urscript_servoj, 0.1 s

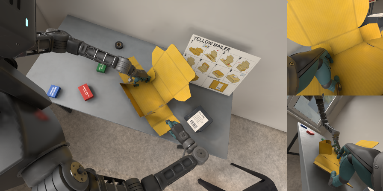R joints 15 37 0 70 103 -94 -92, 490 -341 59, 6 51 -86, 11 85 51, 29, tips 16 16 107, 16 77 107, 6 44 75, -10 40 66. L joints 45 23 -72 86 31 -48 59, 558 -30 0, -8 -31 -95, -98 22 1, 31, tips 16 -16 107, 16 -79 108, 6 -44 74, -10 -40 66. Torso joints 311. Base. Camera 209 -273 913, 31 18 -93, 77 -62 14
servoj([0.2691, 0.6383, 0.0025, 1.2259, 1.7922, -1.6421, -1.6101]) # right
rq_move(178) # right
set_thumb([0.016, 0.016, 0.107]) # right
set_index([0.016, 0.077, 0.107]) # right
set_middle([0.006, 0.044, 0.075]) # right
set_ring([-0.010, 0.040, 0.066]) # right
servoj([0.7831, 0.4037, -1.2487, 1.4970, 0.5379, -0.8433, 1.0332]) # left
rq_move(174) # left
set_thumb([0.016, -0.016, 0.107]) # left
set_index([0.016, -0.079, 0.108]) # left
set_middle([0.006, -0.044, 0.074]) # left
set_ring([-0.010, -0.040, 0.066]) # left
set_torso([0.311])
set_base([0.000, 0.000, 0.0000])

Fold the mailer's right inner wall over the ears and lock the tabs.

servoj([0.2581, 0.6160, -0.0305, 1.2330, 1.7397, -1.5983, -1.6174]) # right
rq_move(180) # right
set_thumb([0.016, 0.016, 0.106]) # right
set_index([0.015, 0.078, 0.107]) # right
set_ring([-0.010, 0.040, 0.067]) # right
servoj([0.7638, 0.3995, -1.2582, 1.4789, 0.5328, -0.8324, 1.0391]) # left
rq_move(163) # left
set_thumb([0.016, -0.013, 0.106]) # left
set_index([0.014, -0.083, 0.111]) # left
set_ring([-0.010, -0.040, 0.065]) # left
set_torso([0.310])
set_base([0.000, 0.000, -0.0004])
